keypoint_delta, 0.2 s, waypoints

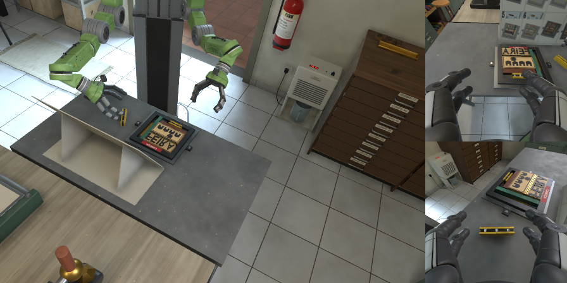R -260 927 990, 80 60 7, 9 0 -100, 104, tips 18 -60 147, 18 60 147, -18 59 147, -18 -60 147. L 90 869 988, -36 60 -71, -89 0 45, 90, tips 18 53 147, 18 -53 147, -18 -53 146, -18 53 146. Base. Camera 1007, 10 74 67, 99 -14 0

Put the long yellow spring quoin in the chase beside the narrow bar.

R504512500499500505500500496t500499500i500500500m500500500r500500500 L500500500505501499497501503i500500500m500500500r500500500 B500499500
